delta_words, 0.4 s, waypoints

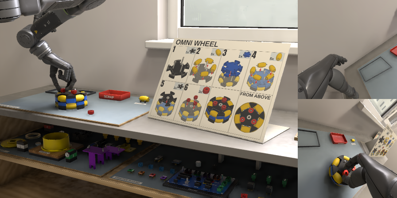R -323 280 1431, 0 100 0, 98 0 19, 13, tips 15 32 124, 23 60 126, 6 61 124, -10 43 56, -22 42 51. L -443 76 1667, 0 100 0, -48 0 -88, 96, tips 15 12 123, 21 -106 124, 4 -106 125, -13 -107 122, -28 -104 102. Base. Camera 361, 0 22 98, 100 1 0

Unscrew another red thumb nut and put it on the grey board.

R right 0 ccw 50 close 13t501512496i499493497m500495498r500500500l500500500 L right 1 tipaway 0 B500500500
